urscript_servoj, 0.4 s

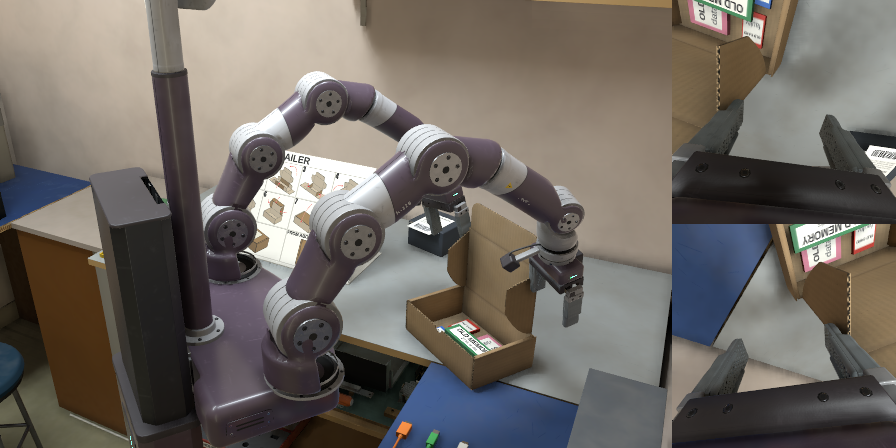R joints 7 27 17 80 14 44 -10, 565 -213 191, 25 14 -96, 9 98 17, 92. L joints -5 26 17 80 10 42 7, 562 115 191, 24 -14 -96, -12 98 -17, 91. Torso joints 672. Camera -271 -989 874, 40 81 -44, 90 -44 -1
servoj([0.1218, 0.4745, 0.2899, 1.3935, 0.2475, 0.7654, -0.1668]) # right
rq_move(7) # right
servoj([-0.0953, 0.4622, 0.2984, 1.4022, 0.1733, 0.7324, 0.1200]) # left
rq_move(7) # left
set_torso([0.672])

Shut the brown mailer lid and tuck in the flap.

servoj([0.1179, 0.4732, 0.2950, 1.3996, 0.2592, 0.7619, -0.1757]) # right
rq_move(0) # right
servoj([-0.1035, 0.4586, 0.3034, 1.4088, 0.1685, 0.7193, 0.1201]) # left
rq_move(1) # left
